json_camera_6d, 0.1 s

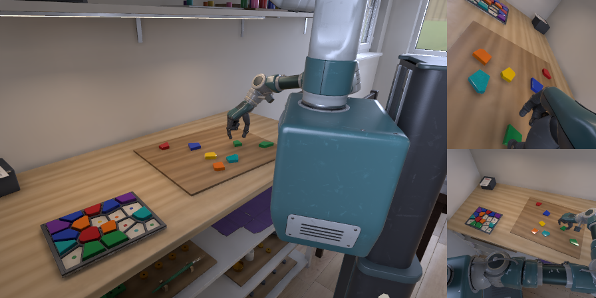R 56 -55 1171, -3 91 42, -95 11 -30, 26, tips 15 19 124, 15 75 125, 6 44 74, -10 40 66, -21 39 59. Base. Camera 503, 2 -91 -42
{"arm": {"position": [0.056, -0.055, 1.171], "rotation": [0.320, 0.402, -0.858, -0.947, 0.111, -0.301], "gripper": 0.026, "thumb": [0.015, 0.019, 0.124], "index": [0.015, 0.075, 0.125], "middle": [0.006, 0.044, 0.074], "ring": [-0.010, 0.040, 0.066], "little": [-0.021, 0.039, 0.059]}, "base": [0.000, 0.000, 0.000]}

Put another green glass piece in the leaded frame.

{"arm": {"position": [0.062, -0.054, 1.182], "rotation": [0.297, 0.412, -0.862, -0.954, 0.105, -0.279], "gripper": 0.026, "thumb": [0.015, 0.018, 0.124], "index": [0.015, 0.075, 0.125], "middle": [0.006, 0.044, 0.074], "ring": [-0.010, 0.040, 0.065], "little": [-0.021, 0.039, 0.060]}, "base": [0.000, 0.000, 0.000]}
